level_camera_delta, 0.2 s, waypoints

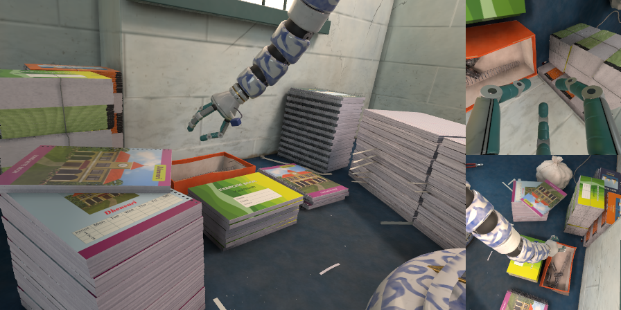R -87 233 883, -71 71 0, -71 -71 0, 47, tips 0 -32 146, 27 16 147, -28 16 147. Camera 480, 3 33 94, 100 -9 0

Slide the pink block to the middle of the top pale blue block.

R462479446500489501501i500500500m500500500
